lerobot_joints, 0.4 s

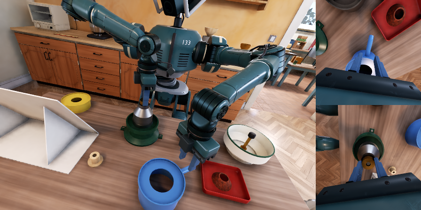R joints 119 24 -111 112 -67 74 145, 379 -60 184, 0 -1 -100, 91 40 -1, 34. L joints 104 20 -117 69 -69 74 -6, 564 129 114, 0 -1 -100, 77 64 0, 34. Torso joints 318. Base. Camera 852 40 481, -84 -8 -54, -17 98 13
{"right_j1.pos": 119.3, "right_j2.pos": 24.4, "right_j3.pos": -111.1, "right_j4.pos": 111.7, "right_j5.pos": -67.2, "right_j6.pos": 74.1, "right_j7.pos": 145.1, "right_grip.pos": 31, "left_j1.pos": 103.8, "left_j2.pos": 19.9, "left_j3.pos": -117.0, "left_j4.pos": 69.5, "left_j5.pos": -69.2, "left_j6.pos": 74.3, "left_j7.pos": -6.5, "left_grip.pos": 31, "t1.pos": 318.1, "forward.pos": 0.0, "left.pos": 0.0, "turn_left.pos": 0.0}

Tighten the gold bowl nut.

{"right_j1.pos": 119.2, "right_j2.pos": 24.3, "right_j3.pos": -111.1, "right_j4.pos": 111.2, "right_j5.pos": -66.9, "right_j6.pos": 74.6, "right_j7.pos": 144.8, "right_grip.pos": 42, "left_j1.pos": 103.9, "left_j2.pos": 19.9, "left_j3.pos": -117.0, "left_j4.pos": 69.5, "left_j5.pos": -69.2, "left_j6.pos": 74.3, "left_j7.pos": -6.5, "left_grip.pos": 31, "t1.pos": 318.2, "forward.pos": -0.1, "left.pos": 0.0, "turn_left.pos": 0.0}
